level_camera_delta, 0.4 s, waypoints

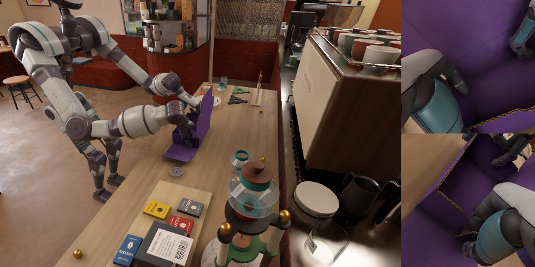R -48 670 868, 16 97 -18, 34 11 93, 26, tips 18 52 151, 29 68 151, 1 128 150. L -44 636 1088, 4 100 3, -99 3 17, 51, tips 20 -7 153, 23 -104 155, 8 -54 91. Base. Camera 693, 1 57 82, 100 -1 0

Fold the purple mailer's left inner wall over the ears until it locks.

R499520499495499506485t505517494i500489495m503500502 L502530504501498503497t501497500i498500500m500500499 B500500500
